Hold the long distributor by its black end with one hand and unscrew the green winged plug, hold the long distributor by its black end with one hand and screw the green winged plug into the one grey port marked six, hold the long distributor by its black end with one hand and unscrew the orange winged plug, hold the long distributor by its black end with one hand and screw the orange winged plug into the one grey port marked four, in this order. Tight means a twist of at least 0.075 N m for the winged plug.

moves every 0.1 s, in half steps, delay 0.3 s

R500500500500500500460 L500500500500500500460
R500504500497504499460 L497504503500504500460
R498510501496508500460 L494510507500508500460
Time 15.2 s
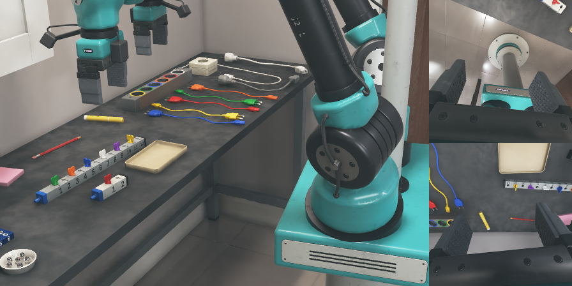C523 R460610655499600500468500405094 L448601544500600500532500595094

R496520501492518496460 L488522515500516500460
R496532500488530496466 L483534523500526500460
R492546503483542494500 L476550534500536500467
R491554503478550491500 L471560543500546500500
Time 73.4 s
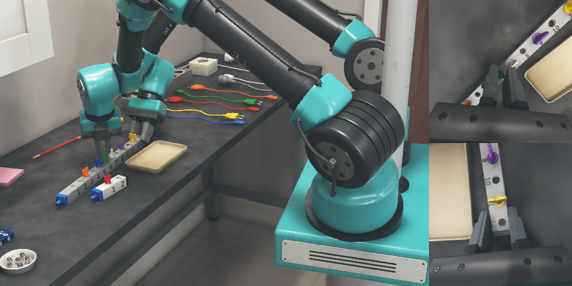C523 R447674657475578443408500540025 L429665622493595530597500523011

L497500497502456499500
L495498498502454499500
L495500498500448500500
L497500497501438502500
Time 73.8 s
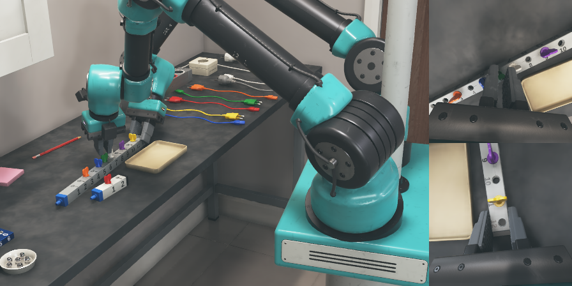C523 R447674657475578443408500540025 L429665622484595526585500552011

L496500495501428502500
L495500493500418500500
L497500492500406500500
L499500492500398500500
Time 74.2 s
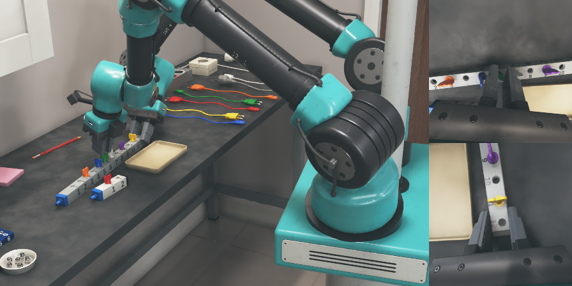C523 R447674657475578443408500540025 L428665621475595518559500581011

L501500491500392500500
L504500492501398502500
L504500494501412502500
L504500494500432500500
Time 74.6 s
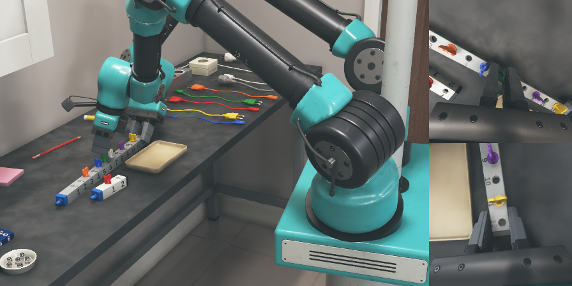C523 R447674657475578443408500540025 L427665619469595498494500600011

L503502497499454498500
L502506499500472500500
L500512500498488501500
L500512500
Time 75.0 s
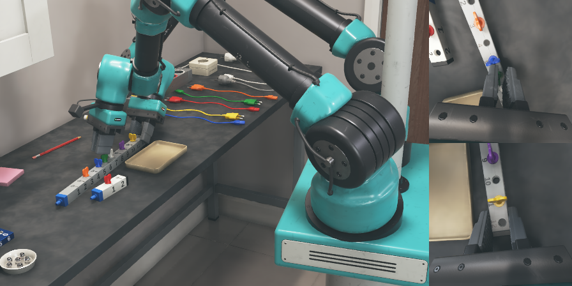C523 R447674657475578443408500540025 L428665618477595480434500575011

hold
hold
hold
L500500500502500499497
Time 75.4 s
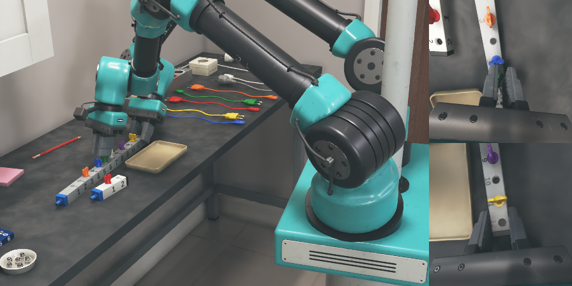C523 R447674657475578443408500540025 L428667617480595476425500566011

L498500501502500499489
hold
L500500500500506500500
L498500501500534500500
L497500503500568500500
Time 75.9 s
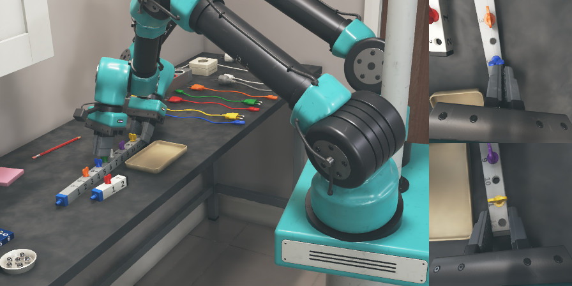C523 R447674657475578443408500540025 L428667617480595477425500566002

L496500506500592500500
L496500508498602501500
L499500509498606501500
L501500508500608500500
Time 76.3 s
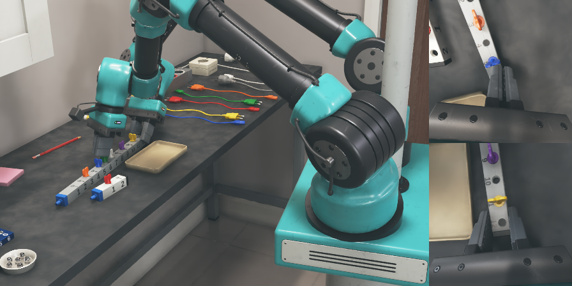C523 R447674657475578443408500540025 L428667618475595483444500583002

L503500508500600500500
L503500508500592500500
L504500505500582500500
L503500503500566500500
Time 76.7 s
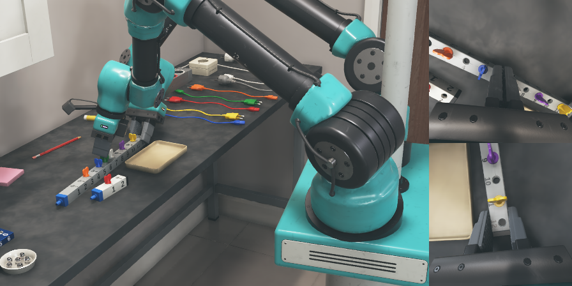C523 R447674657475578443408500540025 L427667620470595506518500598002

L503500503498554501500
L503500503498546501500
L503500501498542501500
L503500501500538500500
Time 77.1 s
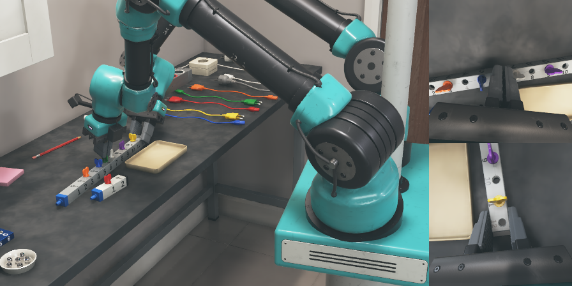C523 R447674657475578443408500540025 L428667621478595523571499571002

L503500501500536500500
L503500501498538501500
L504502500498540501500
L504500500500544500500
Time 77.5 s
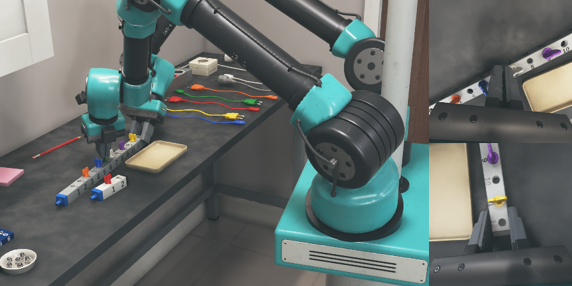C523 R447674657475578443408500540025 L428667622486595528589499545002

L504500500500548500500
L504502500500550500500
L504502499500558500500
L506500498500566500500
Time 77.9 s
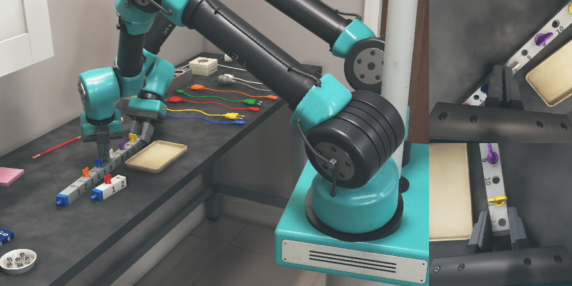C523 R447674657475578443408500540025 L429667622495595531599500516002

L506500498498574501500
L505502496498578501500
L505500496500568500510
L501500497500538500509
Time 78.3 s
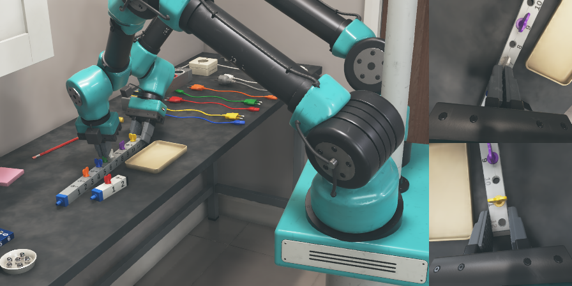C523 R447674657475578443408500540025 L430667622509595530596500473002

hold
hold
L500498500
L500490500
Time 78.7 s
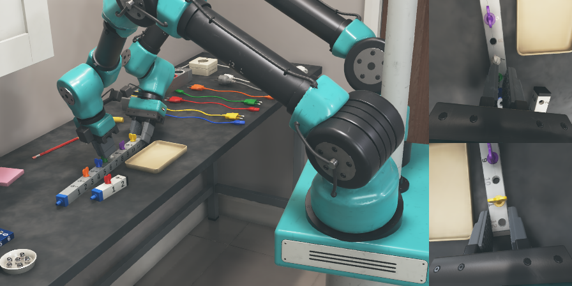C523 R447674657475578443408500540025 L431667621521595523575500434011

L500486500500488500500
L499490503500462500500
L495498504500440500500
L494500502500430500500
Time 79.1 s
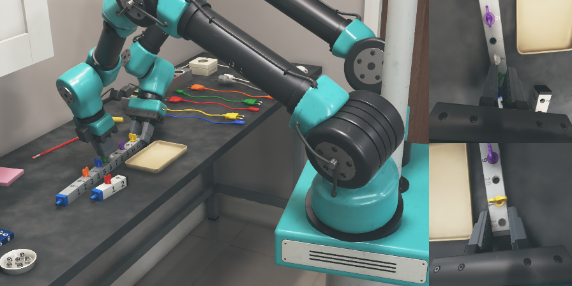C523 R447674657475578443408500540025 L431666621521595523575500434011

L494500502501426502500
L494500502501432502500
L496502501500440500500
L496500500500446500500
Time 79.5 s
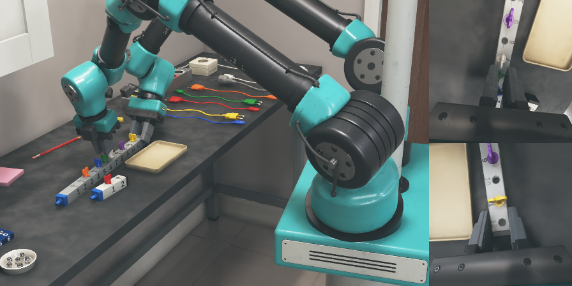C523 R447674657475578443408500540025 L430665622511595529594499467011

L496500500500450500500
L496500500500454500500
L497500499500458500500
L497500497500458500500
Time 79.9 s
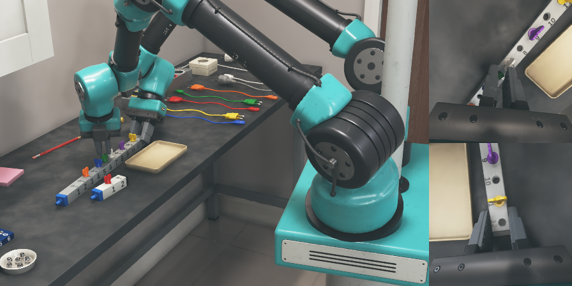C523 R447674657475578443408500540025 L429665622496595530599500513011

L497500499502458499500
L496500500503458501500
L495500498501456502500
L497500497500450500500
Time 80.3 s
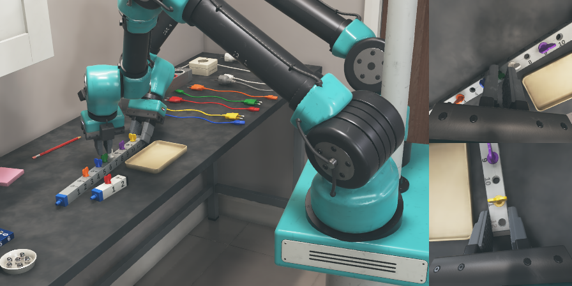C523 R447674657475578443408500540025 L429665621487595527590500544011

L497500497502442499500
L496500495500432500500
L495500493500420500500
L498500494500408500500
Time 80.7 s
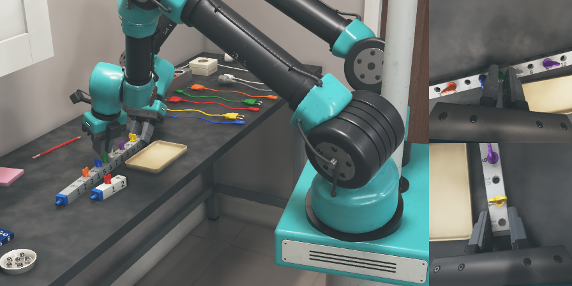C523 R447674657475578443408500540025 L428665621478595521570500571011

L497500492500400500500
L499500492501396502500
L501500491500394500500
L504500494500410500500
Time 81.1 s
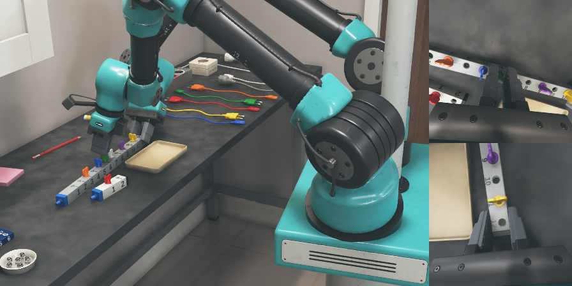C523 R447674657475578443408500540025 L427665620470595506519500598011

L505500496500424500500
L503502497498448501500
L501504497498466501500
L502510499500484500500
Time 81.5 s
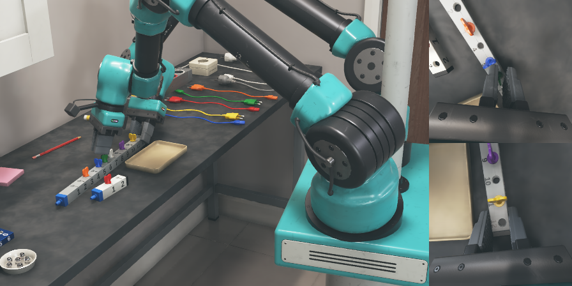C523 R447674657475578443408500540025 L427665618474595484447499585011

L500512500
L500508500
hold
L500500500
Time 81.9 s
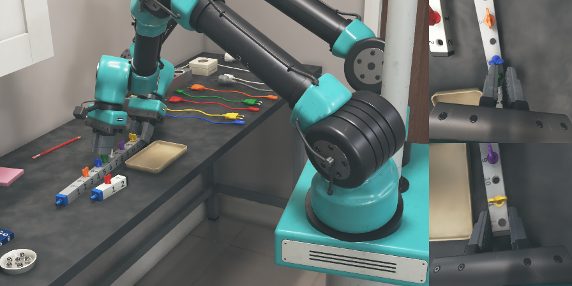C523 R447674657475578443408500540025 L428666617479595477425500567011

hold
L500500500500500500497
hold
L500500500499500498493
hold
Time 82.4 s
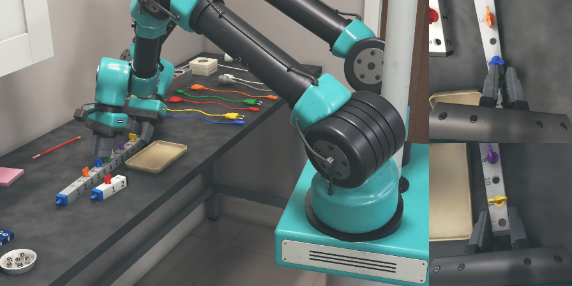C523 R447674657475578443408500540025 L428667617479595477425500567011

L498500501500504500500
L496500501500534500500
L495500504500566500500
L496500506500590500500
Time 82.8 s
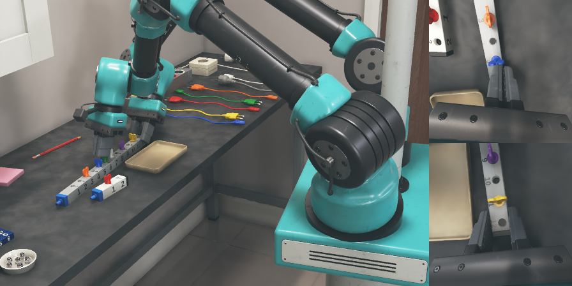C523 R447674657475578443408500540025 L428667617480595477425500566002

L498500507500602500500
L499500509500608500500
L501500508500604500500
L503500508500600500500
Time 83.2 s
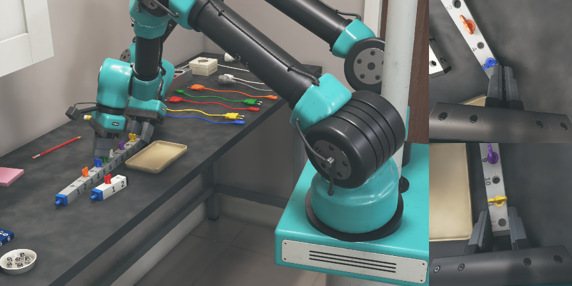C523 R447674657475578443408500540025 L427667618472595488459500591002

L505500507500590500500
L505500507500580500500
L504500505500566500500
L503500503498558501500
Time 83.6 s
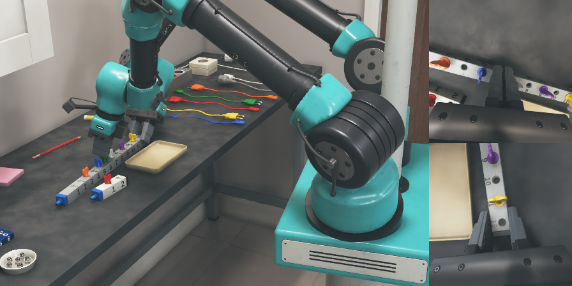C523 R447674657475578443408500540025 L427667620471595511534500594002

L503500503498546501500
L503500501498540501500
L503500501500538500500
L503500501500540500500
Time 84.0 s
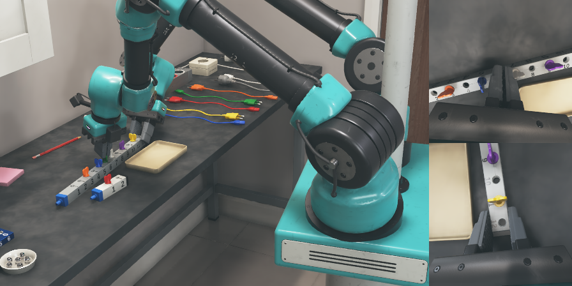C523 R447674657475578443408500540025 L428667621481595524577499564002

L503500501498540501500
L504500500498540501500
L504500500500544500500
L504500500500548500500
